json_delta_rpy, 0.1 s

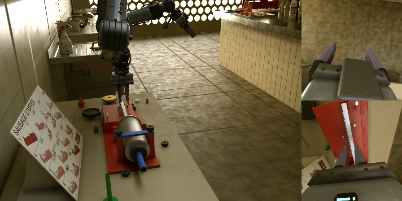R 18 -122 137, 0 0 -100, 100 0 0, 22. L 466 275 347, 64 6 -77, -3 -99 -10, 94. Base. Camera -101 -1440 643, 17 91 -37, 98 -20 -4

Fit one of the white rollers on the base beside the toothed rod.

{"base": {"forward": -0.3, "left": 1.3, "turn_left": -0.2}}
